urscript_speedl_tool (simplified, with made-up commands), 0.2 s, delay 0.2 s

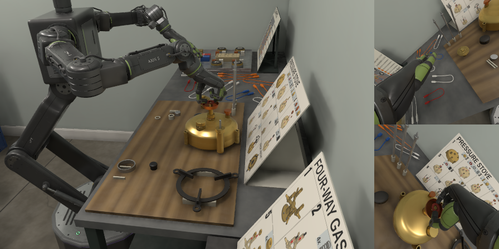R 61 454 1011, 0 100 0, 99 0 16, 13, tips 17 24 106, 18 61 107, 6 44 67, -10 42 59, -21 41 54. L -65 416 1435, -5 100 1, -98 -5 19, 29, tips 55 -104 74, 27 -143 97, 5 -153 102, -17 -145 97, -40 -123 85. Base. Camera 601, -3 46 89, 100 5 0

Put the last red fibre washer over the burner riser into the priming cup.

right: speedl(in_tool([-0.003, -0.003, 0.018, 0.00, 0.00, 0.00]), a=5)
right: rq_move(226)
right: set_thumb([0.000, 0.000, 0.000])
right: set_index([0.000, 0.000, 0.000])
right: set_middle([0.000, 0.000, 0.000])
right: set_ring([0.000, 0.000, 0.000])
right: set_little([0.000, 0.000, 0.000])
left: speedl(in_tool([0.000, 0.000, 0.000, 0.00, 0.00, 0.00]), a=5)
left: rq_move(178)
left: set_thumb([0.000, 0.000, 0.000])
left: set_index([0.000, 0.000, 0.000])
left: set_middle([0.000, 0.000, 0.000])
left: set_ring([0.000, 0.000, 0.000])
left: set_little([0.000, 0.000, 0.000])
set_base([0.000, 0.000, 0.00])
